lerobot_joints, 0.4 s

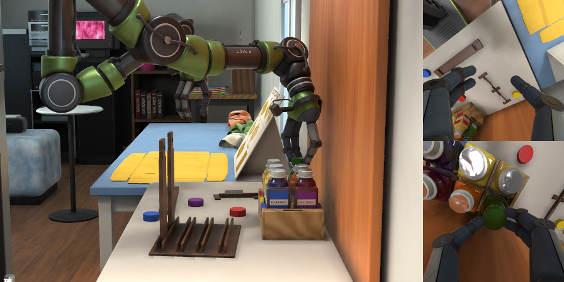R joints -31 43 46 -37 -90 -88, 648 56 149, -2 5 -100, -49 87 6, 29, tips 0 -22 145, 12 24 147, -12 24 146. L joints 18 -11 134 -22 -89 -152, 385 365 221, 0 0 -100, 60 80 0, 57, tips 0 37 145, 12 -36 147, -12 -37 146. Torso joints 723. Base. Camera 475 -1487 425, -2 99 -15, 100 2 0
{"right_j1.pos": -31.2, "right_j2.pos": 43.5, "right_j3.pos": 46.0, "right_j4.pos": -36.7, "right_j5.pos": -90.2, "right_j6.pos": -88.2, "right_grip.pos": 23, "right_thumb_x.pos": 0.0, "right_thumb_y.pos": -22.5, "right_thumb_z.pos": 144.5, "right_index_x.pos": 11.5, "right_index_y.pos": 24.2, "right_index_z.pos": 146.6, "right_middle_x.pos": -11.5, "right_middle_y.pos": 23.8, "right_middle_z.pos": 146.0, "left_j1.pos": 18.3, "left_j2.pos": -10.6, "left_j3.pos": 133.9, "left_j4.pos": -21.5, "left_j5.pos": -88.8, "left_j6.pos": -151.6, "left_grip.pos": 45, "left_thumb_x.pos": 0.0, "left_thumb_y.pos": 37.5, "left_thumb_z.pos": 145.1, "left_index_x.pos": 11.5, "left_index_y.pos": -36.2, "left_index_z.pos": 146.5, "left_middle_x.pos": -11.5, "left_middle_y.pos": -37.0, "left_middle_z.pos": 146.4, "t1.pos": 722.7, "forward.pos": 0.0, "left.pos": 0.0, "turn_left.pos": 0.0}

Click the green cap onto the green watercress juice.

{"right_j1.pos": -31.0, "right_j2.pos": 43.8, "right_j3.pos": 43.5, "right_j4.pos": -36.3, "right_j5.pos": -88.2, "right_j6.pos": -87.0, "right_grip.pos": 11, "right_thumb_x.pos": 0.0, "right_thumb_y.pos": 3.3, "right_thumb_z.pos": 133.6, "right_index_x.pos": 11.5, "right_index_y.pos": 0.0, "right_index_z.pos": 137.3, "right_middle_x.pos": -11.5, "right_middle_y.pos": 2.3, "right_middle_z.pos": 137.7, "left_j1.pos": 18.2, "left_j2.pos": -10.4, "left_j3.pos": 133.7, "left_j4.pos": -21.6, "left_j5.pos": -88.9, "left_j6.pos": -151.6, "left_grip.pos": 46, "left_thumb_x.pos": 0.0, "left_thumb_y.pos": 37.7, "left_thumb_z.pos": 145.1, "left_index_x.pos": 11.5, "left_index_y.pos": -36.5, "left_index_z.pos": 146.6, "left_middle_x.pos": -11.5, "left_middle_y.pos": -36.6, "left_middle_z.pos": 146.5, "t1.pos": 722.6, "forward.pos": 0.0, "left.pos": -0.2, "turn_left.pos": 0.0}
